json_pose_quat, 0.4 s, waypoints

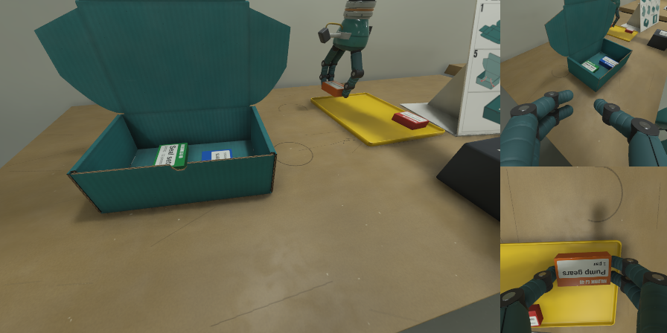R 566 -488 67, 1 0 -100, 98 -18 1, 65, tips 0 -41 146, 12 41 147, -12 40 147. L 418 242 192, 34 -74 -58, -91 -42 0, 27, tips 0 23 145, 12 -22 146, -12 -22 146. Base. Head -26 40. Camera 184 -37 234, 69 -34 -64, -44 -90 0
{"right": {"position": [0.566, -0.488, 0.067], "rotation": [0.001, 0.769, 0.639, 0.004], "gripper": 0.065, "thumb": [0.000, -0.041, 0.146], "index": [0.012, 0.041, 0.147], "middle": [-0.012, 0.040, 0.147]}, "left": {"position": [0.418, 0.242, 0.192], "rotation": [0.248, 0.748, -0.479, 0.386], "gripper": 0.027, "thumb": [0.000, 0.023, 0.145], "index": [0.012, -0.022, 0.146], "middle": [-0.012, -0.022, 0.146]}, "base": [0.000, 0.000, 0.000], "head": [-0.455, 0.700]}

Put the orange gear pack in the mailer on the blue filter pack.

{"right": {"position": [0.515, -0.453, 0.107], "rotation": [0.000, 0.742, 0.671, 0.003], "gripper": 0.049, "thumb": [0.000, -0.029, 0.144], "index": [0.012, 0.031, 0.145], "middle": [-0.012, 0.030, 0.145]}, "left": {"gripper": 0.028, "thumb": [0.000, 0.023, 0.146], "index": [0.012, -0.022, 0.147], "middle": [-0.012, -0.022, 0.147]}}
